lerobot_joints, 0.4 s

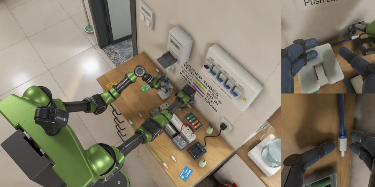R joints 1 58 35 4 -110 11, 782 -237 866, 37 -7 -93, 91 -19 38, 24, tips 0 3 137, 12 44 147, -12 44 146. L joints -14 40 74 57 -84 56, 768 -83 1001, 65 -48 -58, -59 -80 0, 35, tips 0 27 145, 12 -25 146, -12 -25 146. Torso joints 548. Base. Camera -8 -566 2511, 35 34 -87, 67 -74 -1
{"right_j1.pos": 1.1, "right_j2.pos": 57.6, "right_j3.pos": 35.4, "right_j4.pos": 3.7, "right_j5.pos": -110.4, "right_j6.pos": 11.4, "right_grip.pos": 19, "right_thumb_x.pos": 0.0, "right_thumb_y.pos": 2.9, "right_thumb_z.pos": 137.1, "right_index_x.pos": 11.5, "right_index_y.pos": 44.2, "right_index_z.pos": 147.0, "right_middle_x.pos": -11.5, "right_middle_y.pos": 44.0, "right_middle_z.pos": 146.1, "left_j1.pos": -13.5, "left_j2.pos": 39.9, "left_j3.pos": 74.5, "left_j4.pos": 56.9, "left_j5.pos": -83.7, "left_j6.pos": 55.9, "left_grip.pos": 28, "left_thumb_x.pos": 0.0, "left_thumb_y.pos": 26.7, "left_thumb_z.pos": 145.2, "left_index_x.pos": 11.5, "left_index_y.pos": -25.4, "left_index_z.pos": 146.1, "left_middle_x.pos": -11.5, "left_middle_y.pos": -25.1, "left_middle_z.pos": 146.4, "t1.pos": 547.6, "forward.pos": 0.0, "left.pos": 0.0, "turn_left.pos": 0.0}

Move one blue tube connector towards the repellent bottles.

{"right_j1.pos": 1.2, "right_j2.pos": 57.8, "right_j3.pos": 34.6, "right_j4.pos": 3.7, "right_j5.pos": -110.0, "right_j6.pos": 11.3, "right_grip.pos": 19, "right_thumb_x.pos": 0.0, "right_thumb_y.pos": -14.7, "right_thumb_z.pos": 145.5, "right_index_x.pos": 11.5, "right_index_y.pos": 24.4, "right_index_z.pos": 147.1, "right_middle_x.pos": -11.5, "right_middle_y.pos": 30.0, "right_middle_z.pos": 146.1, "left_j1.pos": -13.5, "left_j2.pos": 40.0, "left_j3.pos": 74.1, "left_j4.pos": 57.1, "left_j5.pos": -83.6, "left_j6.pos": 55.8, "left_grip.pos": 27, "left_thumb_x.pos": 0.0, "left_thumb_y.pos": 26.5, "left_thumb_z.pos": 145.2, "left_index_x.pos": 11.5, "left_index_y.pos": -25.8, "left_index_z.pos": 146.2, "left_middle_x.pos": -11.5, "left_middle_y.pos": -25.9, "left_middle_z.pos": 146.7, "t1.pos": 547.3, "forward.pos": 0.0, "left.pos": 0.1, "turn_left.pos": 0.0}
